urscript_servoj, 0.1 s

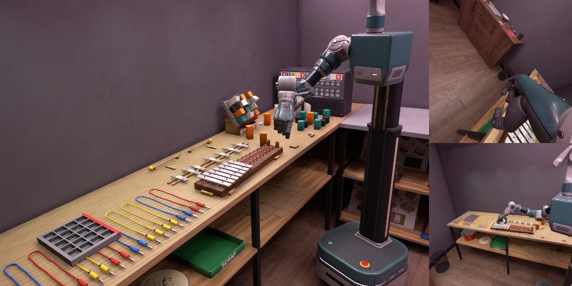R joints 42 19 -39 99 41 -80 1, 573 15 211, 3 0 -100, 72 69 2, 18, tips 17 23 106, 17 70 108, 6 43 75, -10 40 66, -21 39 60. Torso joints 801. Base. Camera 1471 975 670, -47 -81 -34, -85 52 -6
servoj([0.7245, 0.3331, -0.6727, 1.7246, 0.7140, -1.3924, 0.0183])
rq_move(207)
set_thumb([0.017, 0.023, 0.106])
set_index([0.017, 0.070, 0.108])
set_middle([0.006, 0.043, 0.075])
set_ring([-0.010, 0.040, 0.066])
set_little([-0.021, 0.039, 0.060])
set_torso([0.801])
set_base([0.000, 0.000, 0.0000])

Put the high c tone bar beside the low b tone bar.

servoj([0.7401, 0.4035, -0.5993, 1.8355, 0.7304, -1.5071, 0.1258])
rq_move(206)
set_thumb([0.017, 0.023, 0.107])
set_middle([0.006, 0.043, 0.074])
set_base([0.000, 0.000, -0.0001])
